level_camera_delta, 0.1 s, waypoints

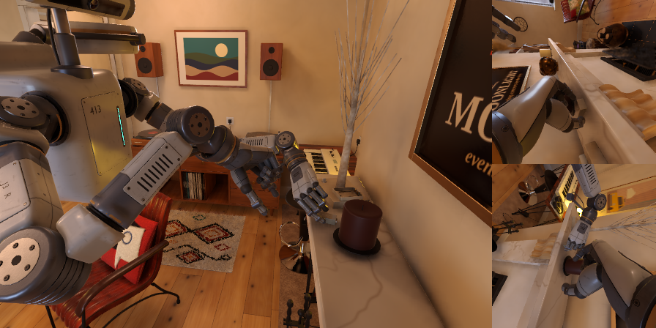R 49 271 460, 54 81 -22, 40 -1 92, 36, tips 15 11 124, 15 82 125, 6 44 74, -10 40 66, -21 39 59. L 206 386 586, 68 68 -28, 39 0 92, 27, tips 15 -17 124, 15 -74 125, 6 -44 74, -10 -40 66, -21 -39 59. Camera 408, 0 39 92, 100 -1 0

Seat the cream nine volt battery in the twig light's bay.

R500500500500500500501t500500500m500501499r500500499l500500500 L502504499500500500494t500496500i500505500m500500500l500500500
